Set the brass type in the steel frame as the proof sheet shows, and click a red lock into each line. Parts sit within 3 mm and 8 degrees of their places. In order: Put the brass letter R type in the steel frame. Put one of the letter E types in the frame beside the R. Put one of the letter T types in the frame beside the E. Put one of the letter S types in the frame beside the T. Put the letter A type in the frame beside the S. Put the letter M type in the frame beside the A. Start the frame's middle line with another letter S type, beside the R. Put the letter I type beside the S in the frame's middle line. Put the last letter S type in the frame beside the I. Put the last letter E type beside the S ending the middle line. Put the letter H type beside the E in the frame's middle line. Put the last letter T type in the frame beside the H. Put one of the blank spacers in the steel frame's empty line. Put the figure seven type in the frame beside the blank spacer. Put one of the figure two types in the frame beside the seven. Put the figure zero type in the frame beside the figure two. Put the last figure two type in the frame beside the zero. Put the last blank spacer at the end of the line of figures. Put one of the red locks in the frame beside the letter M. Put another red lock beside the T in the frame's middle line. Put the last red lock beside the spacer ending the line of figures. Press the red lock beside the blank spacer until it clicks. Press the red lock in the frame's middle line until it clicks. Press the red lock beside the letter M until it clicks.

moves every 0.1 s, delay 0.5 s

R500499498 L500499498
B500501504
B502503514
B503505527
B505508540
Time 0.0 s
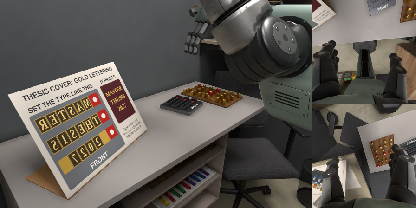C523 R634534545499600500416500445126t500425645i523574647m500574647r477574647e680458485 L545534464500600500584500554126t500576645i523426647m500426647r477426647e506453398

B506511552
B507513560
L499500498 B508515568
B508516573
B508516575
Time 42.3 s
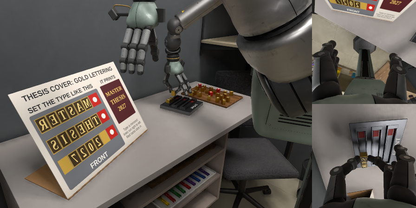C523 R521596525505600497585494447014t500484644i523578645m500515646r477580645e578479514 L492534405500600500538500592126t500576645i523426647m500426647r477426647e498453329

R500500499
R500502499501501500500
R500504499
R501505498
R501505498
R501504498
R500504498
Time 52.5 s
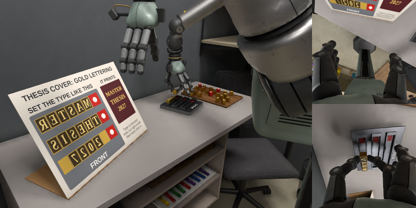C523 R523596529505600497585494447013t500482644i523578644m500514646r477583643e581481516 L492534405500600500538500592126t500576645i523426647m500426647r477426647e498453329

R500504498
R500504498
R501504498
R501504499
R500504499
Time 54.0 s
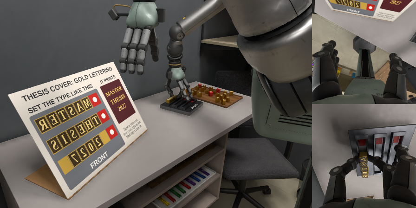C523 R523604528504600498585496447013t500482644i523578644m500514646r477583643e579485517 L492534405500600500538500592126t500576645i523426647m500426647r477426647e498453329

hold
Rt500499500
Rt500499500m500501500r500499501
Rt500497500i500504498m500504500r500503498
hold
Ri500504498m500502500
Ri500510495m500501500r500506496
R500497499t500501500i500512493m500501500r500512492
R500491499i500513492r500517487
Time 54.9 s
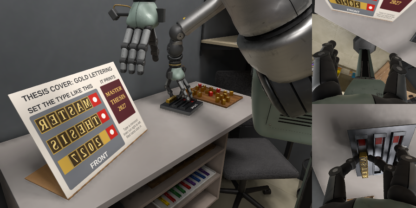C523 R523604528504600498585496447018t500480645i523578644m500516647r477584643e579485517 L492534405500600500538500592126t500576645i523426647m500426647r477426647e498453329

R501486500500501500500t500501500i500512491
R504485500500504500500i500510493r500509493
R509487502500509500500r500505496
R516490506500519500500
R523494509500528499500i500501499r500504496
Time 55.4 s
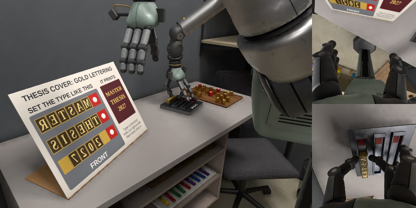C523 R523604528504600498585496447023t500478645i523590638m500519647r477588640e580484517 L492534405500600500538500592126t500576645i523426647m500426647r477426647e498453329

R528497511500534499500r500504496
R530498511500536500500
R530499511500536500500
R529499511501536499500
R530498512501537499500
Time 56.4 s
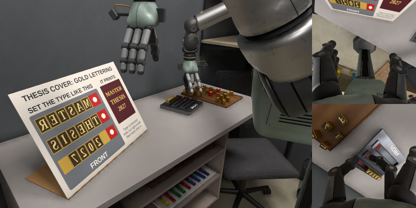C523 R544597537501600495512495401023t500479645i523602629m500520647r477602629e609493521 L492534405500600500538500592126t500576645i523426647m500426647r477426647e498454329

R530498511500536500500e519492491
R531499511500537500500e518490490
R530499511500537500500
R529499511501536500500
R529498511501536500500
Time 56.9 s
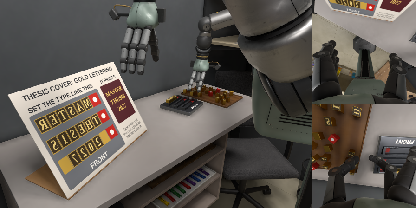C523 R559597543497600495446495416023t500479645i523602629m500520647r477603629e625495519 L492534405500600500538500592126t500576645i523426647m500426647r477426647e498453329

R530499511501536500500
R530500511501536500500
R529502511501536500500
R527505510500534500500
R525508509500531500500
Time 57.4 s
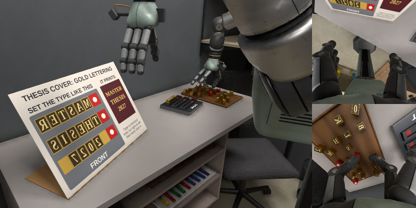C523 R575597550494600498405494470023t500479645i523602629m500520647r477603629e634490512 L492534405500600500538500592126t500576645i523426647m500426647r477426647e498453329

R520509507501525500500
R514507505501517500500
R508504502501509500500
R503502500
R501500498500501500500
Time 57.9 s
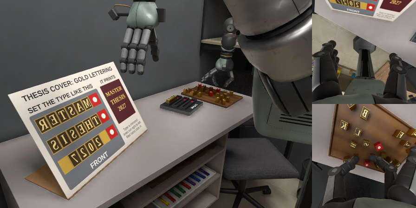C523 R590599556494600502407494535023t500479645i523602629m500520647r477603629e640489509 L492534405500600500538500592126t500576645i523426647m500426647r477426647e498453329

hold
hold
hold
hold
R501502499500499500500
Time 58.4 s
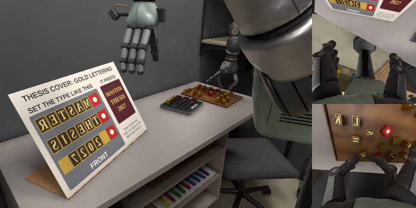C523 R595603559495600504417493555023t500479645i523602629m500520647r477603629e642490508 L492534405500600500538500592126t500576645i523426647m500426647r477426647e498453329

R501505499500498500500
R500509499
R500510499
R500508499
R501504499
R501502499
hold
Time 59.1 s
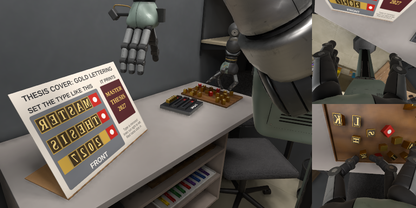C523 R595604559495600503416494554023t500479645i523602629m500520647r477603629e641491509 L492534405500600500538500592126t500576645i523426647m500426647r477426647e498453329

R501499499
hold
Rt500499501
Rt500501501m500498500
Rt500504500m500495500
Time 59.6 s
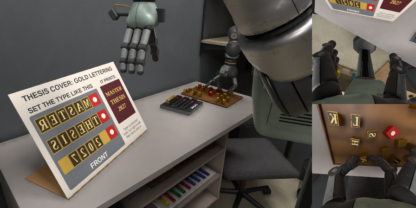C523 R595608559495600503416494554023t500479645i523602629m500520647r477603629e640493510 L492534405500600500538500592126t500576645i523426647m500426647r477426647e498453329

Rt500505500m500495500
Rt500506500m500495500
Rt500502499m500497499
Rt500506497i500497502m500489495r500497503
Rt500511495i500494505m500482492r500495505
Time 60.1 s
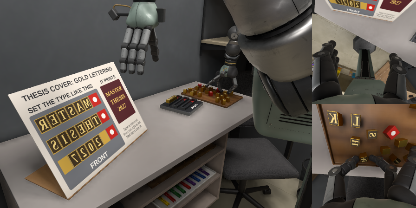C523 R595608559495600503416494554022t500479645i523602629m500519647r477603629e641493510 L492534405500600500538500592126t500576645i523426647m500426647r477426647e498453329

Rt500513495i500494505m500480491r500494505
R501497499t500508497i500494505m500488495r500494505
R501490498t500506498i500494505m500491497r500494505
R500482498i500493505r500493505
R498476498500497500500i500493504
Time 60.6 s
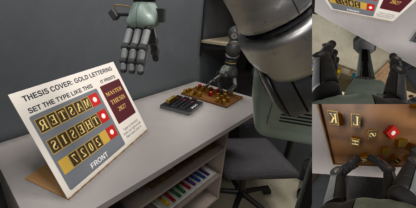C523 R595608559495600503416494554015t500482645i523600631m500515646r477602630e641493510 L492534405500600500538500592126t500576645i523426647m500426647r477426647e498453329

R494473496500492500500i500493504m500489496r500494504
R487477493500483500500t500508497i500493504m500487495r500494504
R479482491500473500500t500510496i500493504m500484493r500494503
R474489489499466500500t500511496i500493504m500482493r500496502
R471494488499463500500t500512495m500481492r500498501
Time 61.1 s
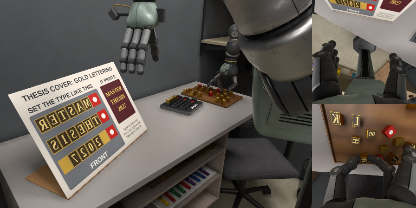C523 R595603558495600503416494553015t500483645i523591638m500515646r477592638e641490508 L492534405500600500538500592126t500576645i523426647m500426647r477426647e498453329

R470498488500462500500t500514494i500497501m500479490r500496502
R470499488500462500500
R471499487500462500500i500498500
R471499487500462500500r500498501
R470499487499462500500
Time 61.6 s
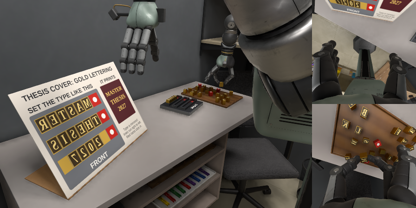C523 R585594555494600500401494511014t500483645i523581644m500515646r477584642e637487509 L492534405500600500538500592126t500576645i523426647m500426647r477426647e498453329

R470499487499462500500e477508512
R470499487500462500500e475504510
R470499488500462501500e472502509
R470499487500461501500e470497507
R471498487500462501500e466489503
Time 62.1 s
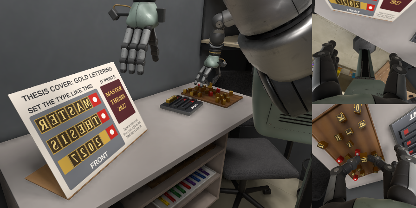C523 R568594549495600497418494442014t500483644i523577645m500515646r477580644e628490515 L492534405500600500538500592126t500576645i523426647m500426647r477426647e498453329

R470498487500462500500e462486501
R469498487500461500500e460484498
R469499487499461501500
R470500487499462501500
R472501488500463501500
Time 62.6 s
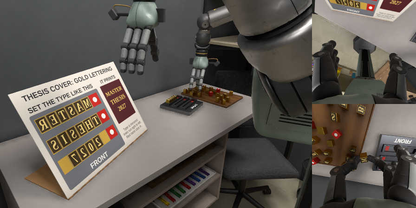C523 R552594542499600494477494403014t500483644i523577645m500515646r477580644e613489519 L492534405500600500538500592126t500576645i523426647m500426647r477426647e498453329

R474502488500466501500
R478503490500472501500
R485503493500479500500
R492502496500488500500
R497500498500496501500
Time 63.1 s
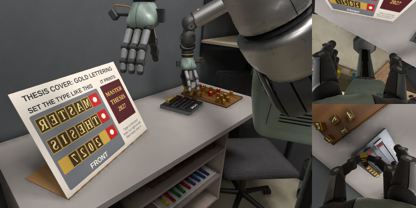C523 R535594536503600494547494412014t500483644i523577645m500515646r477580645e592481517 L492534405500600500538500592126t500576645i523426647m500426647r477426647e498453329

R500499498500499501500
hold
hold
hold
hold
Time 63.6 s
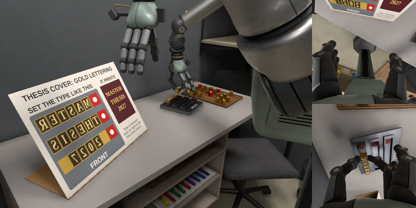C523 R526596533505600496578493437014t500483644i523577645m500515646r477580645e582479515 L492534405500600500538500592126t500576645i523426647m500426647r477426647e498453329

hold
hold
R501500499500499500500
R501502499500498502500
R500503499
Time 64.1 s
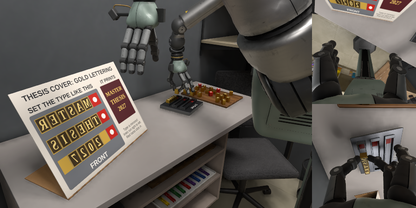C523 R526596533504600496578494438014t500483644i523577645m500515646r477580645e582479515 L492534405500600500538500592126t500576645i523426647m500426647r477426647e498453329

R500504499499500501500
R500504499
R501504498
R501504498
R501505498
R500504498
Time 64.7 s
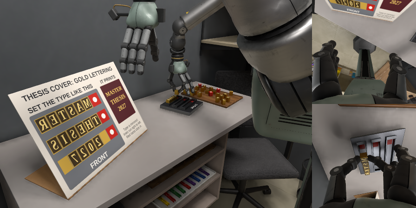C523 R526598533503600495579495439014t500483644i523577645m500515646r477580645e582481516 L492534405500600500538500592126t500576645i523426647m500426647r477426647e498453329

R500504498
R500504499
R500503498
R500503498
R501502498
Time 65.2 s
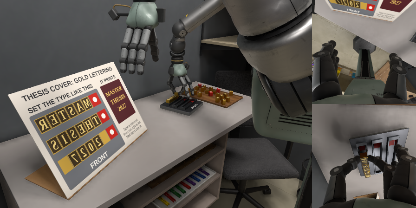C523 R526601533503600495579495439014t500483644i523577645m500515646r477580645e581482516 L492534405500600500538500592126t500576645i523426647m500426647r477426647e498453329

R501501498
hold
hold
R501499499t500512495m500482492r500499500
Rt500505498m500492497
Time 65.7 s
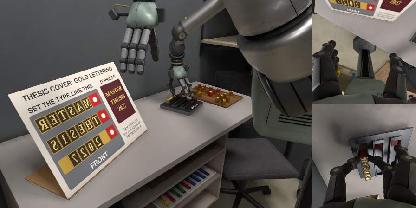C523 R526604532503600495579495439014t500483644i523577645m500515646r477580645e580484517 L492534405500600500538500592126t500576645i523426647m500426647r477426647e498453329

Rt500499500m500500501r500501500
Rm500501500r500501500
Rt500499500
Rm500501499
Rt500498500i500503499m500502500r500503499
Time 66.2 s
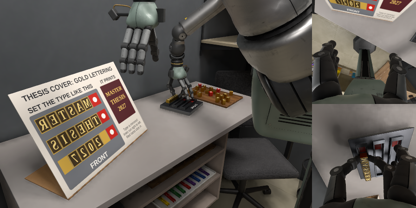C523 R526604532503600495579495439015t500482645i523577645m500515646r477579645e580484517 L492534405500600500538500592126t500576645i523426647m500426647r477426647e498453329

Rt500497500m500503500
Rm500502500r500502499
Rt500499500i500507496r500505496
Ri500513492r500507495
R500494498i500514492m500501500r500511493
R500488499i500511493r500513491
R503485500i500509494r500512491
R509485501i500508494r500509493
R521488505i500507495
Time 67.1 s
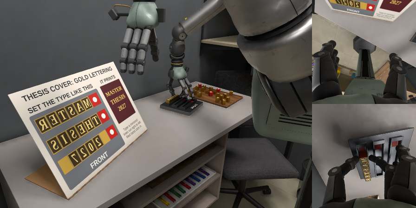C523 R526604532503600495579495439023t500479645i523585641m500519646r477586641e580484517 L492534405500600500538500592126t500576645i523426647m500426647r477426647e498453329

R533492509501501500500
R543496512501502499500r500501499
R548497514500502499500
R549498514500502499500i500501499
R549499514501502499500
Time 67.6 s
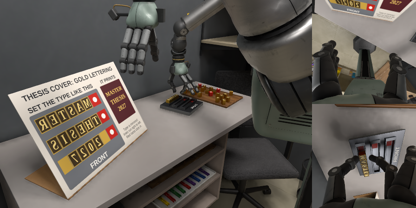C523 R530598534502600495579495439023t500479645i523601631m500520646r477602630e586480516 L492534405500600500538500592126t500576645i523426647m500426647r477426647e498453329

R549500514501502499500
R550501514501502499500
R549503513501502499500r500502498
R546506513
R539508511500501499500
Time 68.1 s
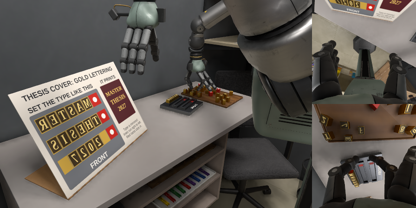C523 R555597541503600496577495436023t500479645i523601630m500520646r477601630e607480516 L492534405500600500538500592126t500576645i523426647m500426647r477426647e498453329

R529509507500502499500
R518506504
R509503502
hold
hold
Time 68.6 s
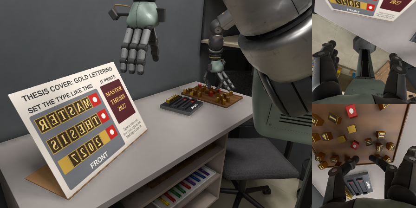C523 R579600549503600496575495434023t500479645i523601630m500520646r477601631e620479513 L492534405500600500538500592126t500576645i523426647m500426647r477426647e498453329

R500499498
hold
hold
R501502498
R501505498
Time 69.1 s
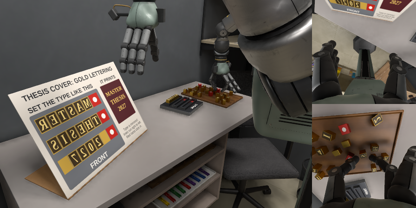C523 R584603550504600496574495433023t500479645i523601630m500520646r477601631e621480513 L492534405500600500538500592126t500576645i523426647m500426647r477426647e498453329

R501508499500499500500
R501509499
R501508499
R501505499
hold
hold
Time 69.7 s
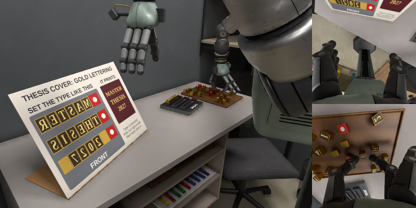C523 R584605550504600496574494433023t500479645i523601630m500520646r477601631e621481513 L492534405500600500538500592126t500576645i523426647m500426647r477426647e498453329

R500499498
hold
R501499499
hold
hold
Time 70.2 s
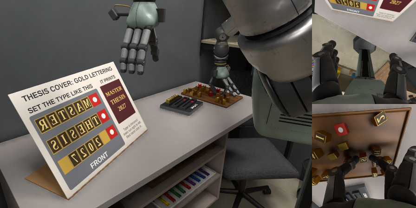C523 R584608550504600496575494434023t500479645i523601630m500520646r477601631e621483515 L492534405500600500538500592126t500576645i523426647m500426647r477426647e498453329

R501499499
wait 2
Rt500501500m500499500r500502498
Rt500505500m500496500
hold
Rm500496500
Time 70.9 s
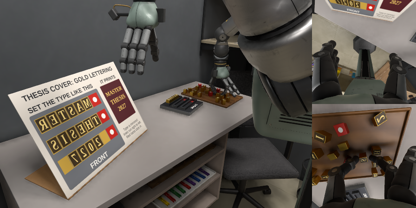C523 R584608550504600496575494434023t500479645i523601630m500520646r477601631e621483515 L492534405500600500538500592126t500576645i523426647m500426647r477426647e498453329

Rm500495500
Rt500503499i500501499m500495498r500502498
Rt500508497i500498501m500487495r500499501
Rt500514494i500495504m500479490r500496503
R501497499t500515494i500493505r500493505
R501490499t500515494i500494504m500479491r500493505
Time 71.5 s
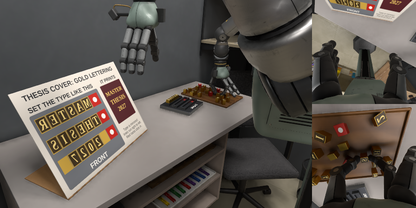C523 R584608550504600496575494434017t500482645i523601630m500517647r477600631e621483515 L492534405500600500538500592126t500576645i523426647m500426647r477426647e498453329

R500482499i500497502r500493505
R496476496i500499500r500493504
R490473492i500501499r500493504
R477477483r500493504
R465483475500499499500r500493504e487493500
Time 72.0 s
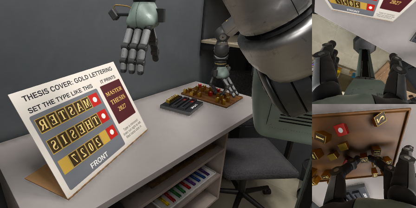C523 R584607550504600496575494434014t500484644i523590639m500515646r477594636e621482514 L492534405500600500538500592126t500576645i523426647m500426647r477426647e498453329

R456490469r500493504e481497504
R451494466500498500500
R450498465
R451499465500499501500
R451500465500499501500
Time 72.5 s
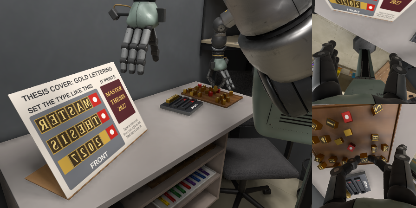C523 R575595544504600496575494434014t500484644i523584643m500515646r477584642e619476511 L492534405500600500538500592126t500576645i523426647m500426647r477426647e498453329

R451500465500498501500e455499502
R452501466
R454502468499499501500
R463503473499499501500
R474503481
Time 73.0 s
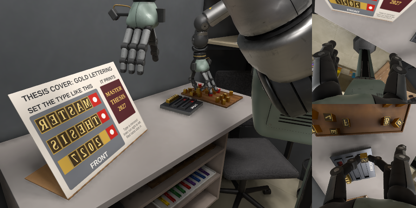C523 R548594526505600497576494436014t500484644i523584643m500515646r477579645e603478515 L492534405500600500538500592126t500576645i523426647m500426647r477426647e498453329

R486501489
R495500495
R499499498
hold
hold
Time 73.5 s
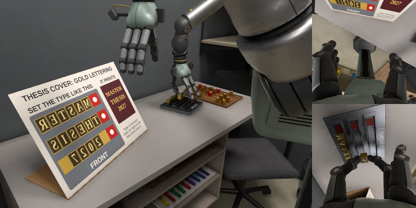C523 R526596511505600497578494438014t500484644i523584643m500515646r477579645e581477513 L492534405500600500538500592126t500576645i523426647m500426647r477426647e498453329

hold
hold
hold
R501499499500499500500
R500501499500497500500
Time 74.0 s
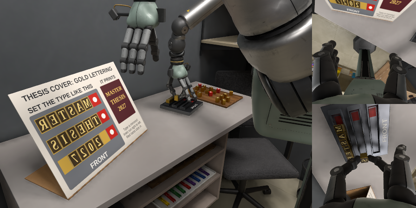C523 R524597510505600496578494438014t500484644i523584643m500515646r477579645e580477513 L492534405500600500538500592126t500576645i523426647m500426647r477426647e498453329

R500503499500497501500
R500504498500498501500
R501505498
R501505498
R500504499
R500504498
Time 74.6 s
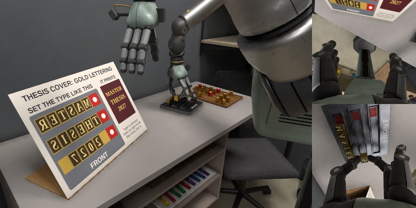C523 R524597510505600496580494440014t500484644i523584643m500515646r477579645e580477513 L492534405500600500538500592126t500576645i523426647m500426647r477426647e498453329

R501504498
R501504498
R500504499
R500503498
R500503498
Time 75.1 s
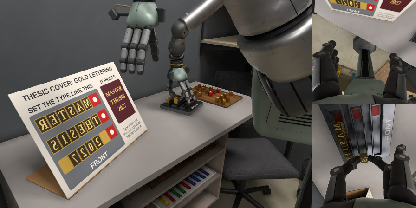C523 R524600510504600496580495441014t500484644i523584643m500515646r477579645e578479514 L492534405500600500538500592126t500576645i523426647m500426647r477426647e498453329

R500503498
R501502498
R501501499
hold
hold
